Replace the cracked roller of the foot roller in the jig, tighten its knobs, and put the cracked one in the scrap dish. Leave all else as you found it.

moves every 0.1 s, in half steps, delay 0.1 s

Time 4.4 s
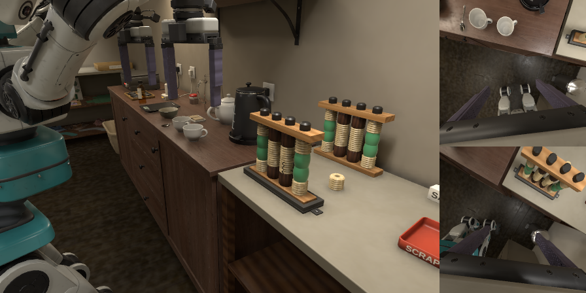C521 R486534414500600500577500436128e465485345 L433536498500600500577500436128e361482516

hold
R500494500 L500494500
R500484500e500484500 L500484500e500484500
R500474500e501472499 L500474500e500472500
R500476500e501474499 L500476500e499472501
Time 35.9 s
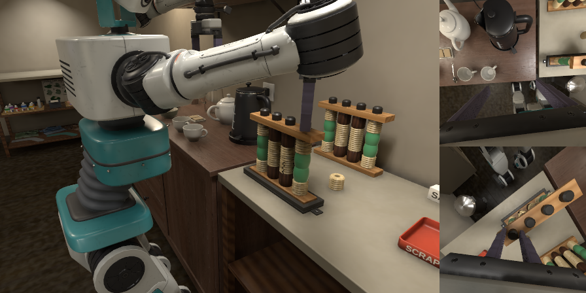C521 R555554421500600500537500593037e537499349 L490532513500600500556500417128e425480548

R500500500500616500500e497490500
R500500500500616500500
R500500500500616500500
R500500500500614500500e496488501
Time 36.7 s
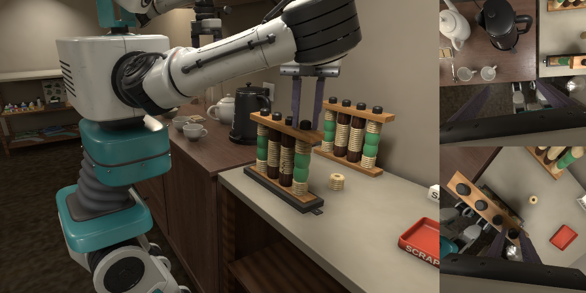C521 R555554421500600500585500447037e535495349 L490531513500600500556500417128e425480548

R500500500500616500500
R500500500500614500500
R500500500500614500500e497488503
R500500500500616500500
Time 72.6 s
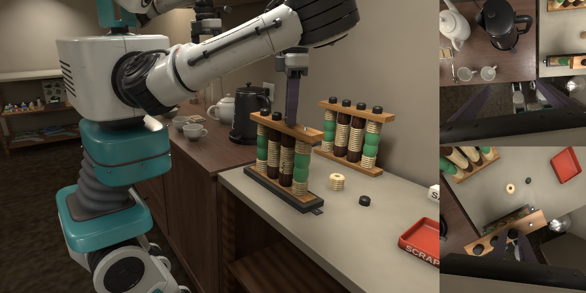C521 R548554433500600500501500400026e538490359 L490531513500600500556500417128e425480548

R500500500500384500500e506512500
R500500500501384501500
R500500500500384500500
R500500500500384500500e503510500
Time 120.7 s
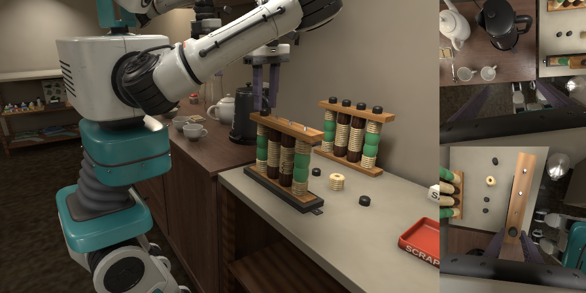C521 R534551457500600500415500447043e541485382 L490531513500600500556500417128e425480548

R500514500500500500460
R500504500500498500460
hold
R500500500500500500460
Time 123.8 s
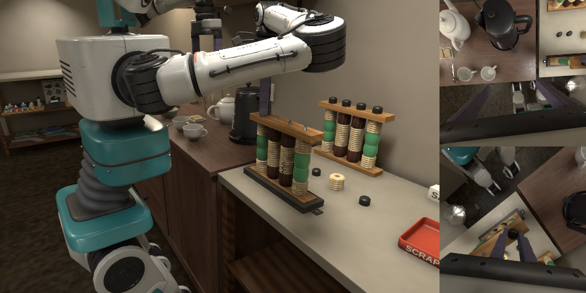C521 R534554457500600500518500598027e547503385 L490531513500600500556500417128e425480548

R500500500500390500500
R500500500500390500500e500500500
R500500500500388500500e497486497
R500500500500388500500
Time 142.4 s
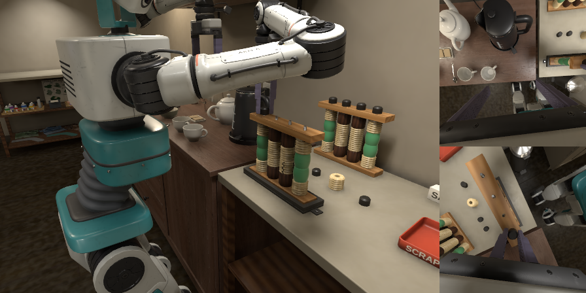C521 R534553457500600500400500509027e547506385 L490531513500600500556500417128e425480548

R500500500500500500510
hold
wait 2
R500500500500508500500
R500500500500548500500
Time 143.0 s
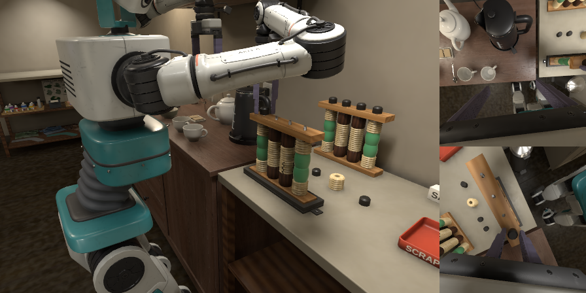C521 R534553457500600500401500510037e547506385 L490531513500600500556500417128e425480548

R500500500500592500500
R500500500500612500500e497484497
R500500500500616500500
R500500500500616500500
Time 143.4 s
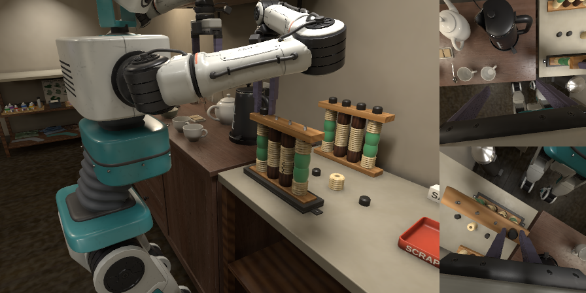C521 R534553457500600500429500571037e547504385 L490531513500600500556500417128e425479548

R500500500500614500500e496484496
R500500500500614500500
R500500500500614500500
R499500499499616501500e496482499
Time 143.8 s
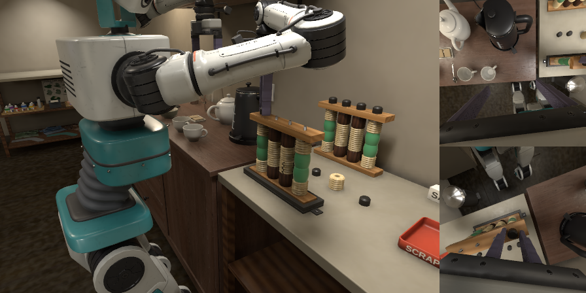C521 R534554457500600500509500600037e546501384 L490531513500600500556500417128e425480548

R500500500499616501500
R500498500500614500500
R500500500500614500500e494482497
R500500500500616500500
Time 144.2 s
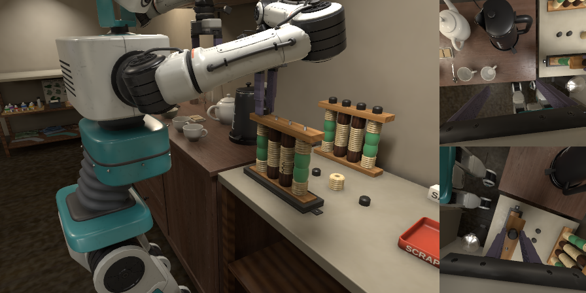C521 R534554457500600500582500557037e546498383 L490531513500600500556500417128e425479548

R500500500500616500500
R500500500500614500500e493482498
R500500500500614500500
R500500500499616501500
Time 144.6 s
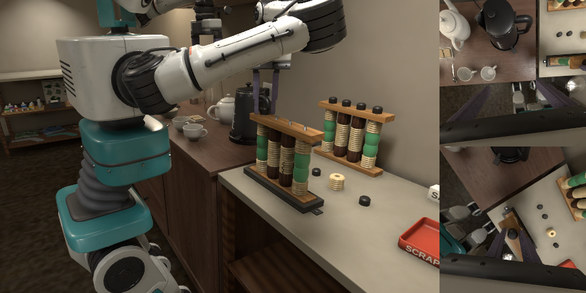C521 R534554457500600500596500473037e544494382 L490532513500600500556500417128e425480548

R500500500499616501500e492478500
R500500500500614500500
R500498500500614500500
R500500500500614500500e490478498
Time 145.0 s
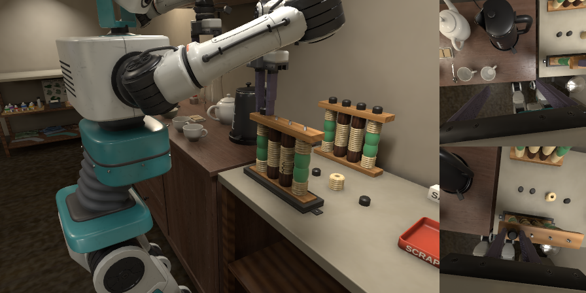C521 R534554457500600500540500409037e543490382 L490531513500600500556500417128e425480548

R500500500500608500463
R499500501500566500500
R500500500500522500500
hold
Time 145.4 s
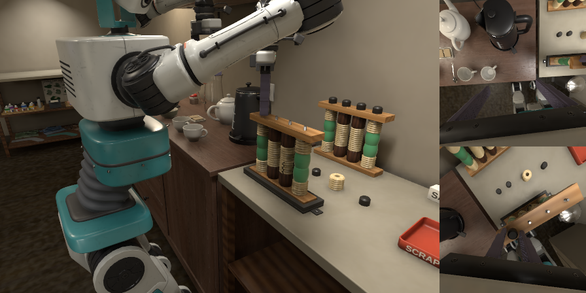C521 R534554457500600500479500402037e541486382 L490531513500600500556500417128e425480548

hold
hold
R500500500500492500500
R500500500500452500500
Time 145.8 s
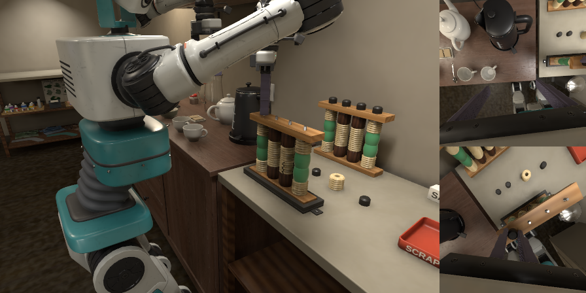C521 R534553457500600500480500402026e541486382 L490531513500600500556500417128e425480548

R500500500500408500500e507514502
R500500500500388500500
R500500500500386500500
R500500500500386500500e507518502
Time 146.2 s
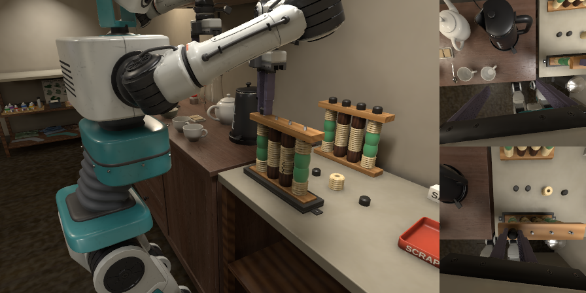C521 R534553457500600500546500411026e542489382 L490531513500600500556500417128e425480548

R500500500500384500500
R500500500500384500500
R500500500500386500500e506516500
R500500500500386500500
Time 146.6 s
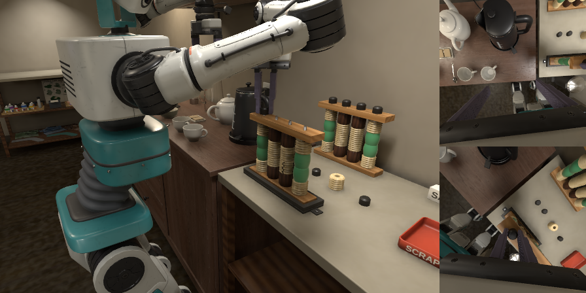C521 R534553457500600500598500479026e544494383 L490531513500600500556500417128e425480548

R500500500500384500500
R500500500501384501500e504514501
R500500500500384500500
R500500500500386500500
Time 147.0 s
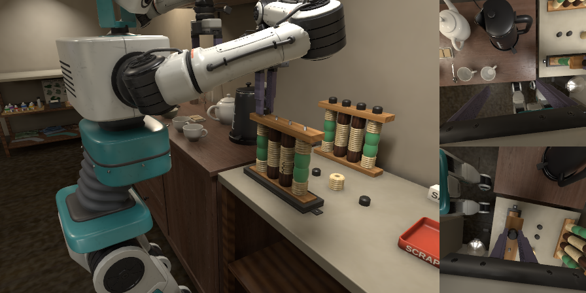C521 R534553457500600500579500562026e545497383 L490531513500600500556500417128e425480548

R500500500500386500500e504514501
R500500500500384500500
R500500500500384500500
R500500500500384500500e503512503
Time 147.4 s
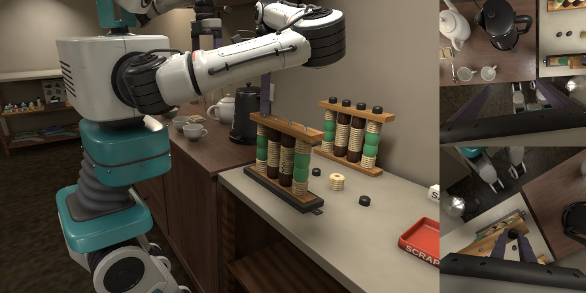C521 R534553457500600500503500600026e546500384 L490531513500600500556500417128e425480548

R500500500500384500500
R500500500500386500500
R500500500500386500500e503512506
R500500500500384500500
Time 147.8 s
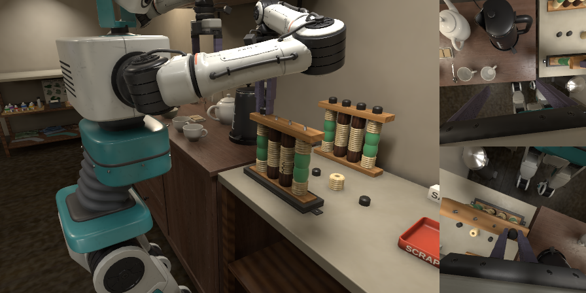C521 R534553457500600500425500566026e547504385 L490531513500600500556500417128e425480548

R500500500500392500500
R500498500500434500500
R500496500500478500500
R500496500
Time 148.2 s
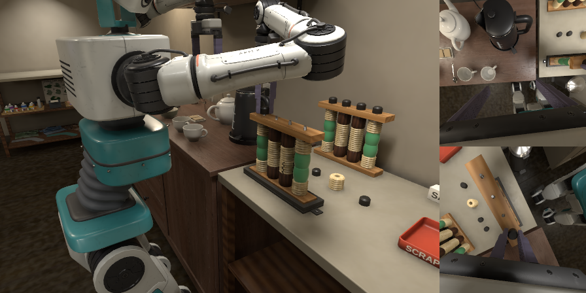C521 R534553457500600500400500510026e548507386 L490531513500600500556500417128e425480548

hold
hold
hold
R500490500e497486500
R501478501
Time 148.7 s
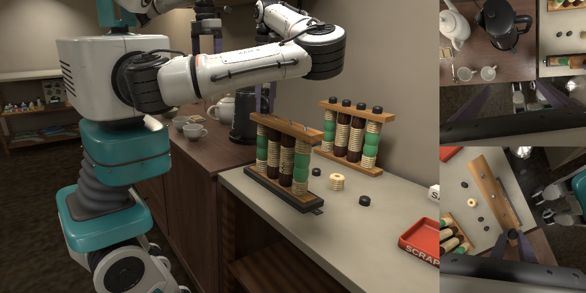C521 R534553457500600500400500510026e548506386 L490531513500600500556500417128e425480548

R508472509
R517474517500504500500
R529484530500524500500
R540494539500548500500e492474530
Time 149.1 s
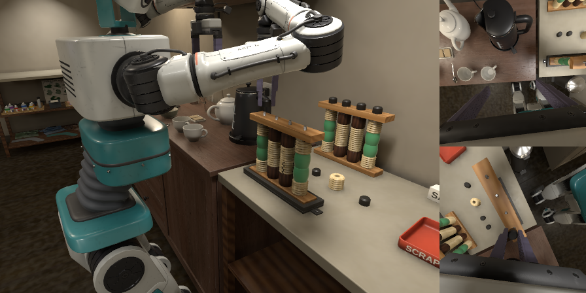C521 R536547459500600500401500511026e547503388 L490531513500600500556500417128e425480548

R545506543500578500500e491472531
R546516545500600497500e492484532
R545530543500610497500e495500535
R542540540501612499500e497506531
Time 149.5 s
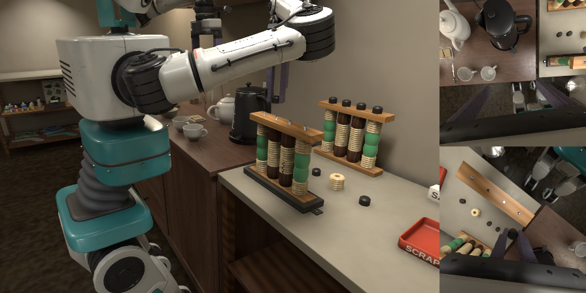C521 R545548468499600499421500562026e545499395 L490531513500600500556500417128e425479548

R535552533501612499500e500514525
R529562527501612499500e501520521
R526568525501612499500e501522521
R524570522500612500500
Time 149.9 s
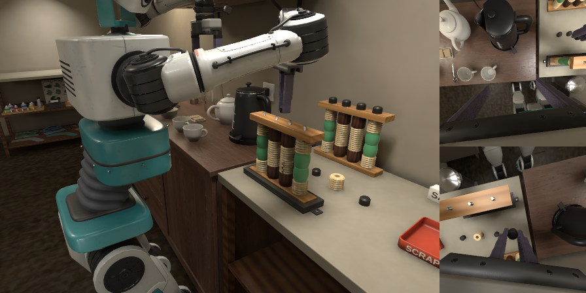C521 R553559476500600500495500600026e545501402 L490531513500600500556500417128e425480548

R521568522500612500500
R521570522499612499500
R524570522499612499500
R521570522501608499500
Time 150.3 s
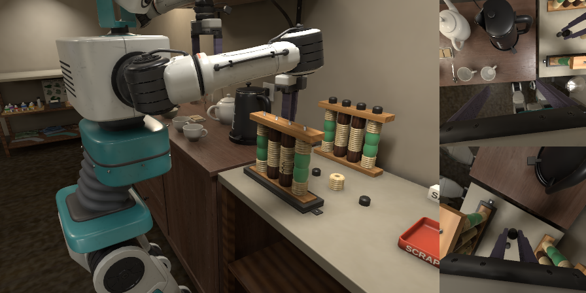C521 R558575481499600499573501569026e545508407 L490531513500600500556500417128e425480548

R519570520501588499500
R520570517500564500500
R513574513500534500500
R506574506501510499500e497532511
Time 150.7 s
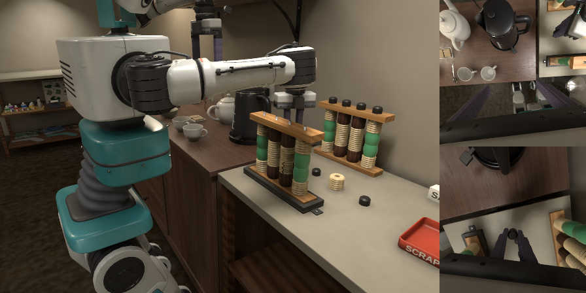C521 R563591485499600500600501509026e543517413 L490531513500600500556500417128e425480548

R501558501
R500540500
R500526500
R500518500
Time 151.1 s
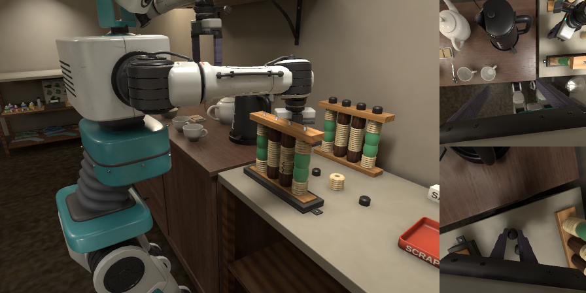C521 R564604486500600500600500504026e543523415 L490531513500600500556500417128e425480548

R500508500
hold
R500500500
hold
R500500500500500500517
hold
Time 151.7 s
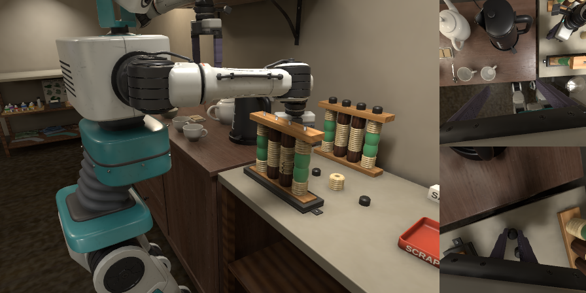C521 R564606486500600500600500504026e542524415 L490531513500600500556500417128e425480548

hold
hold
R500498500
R500490500
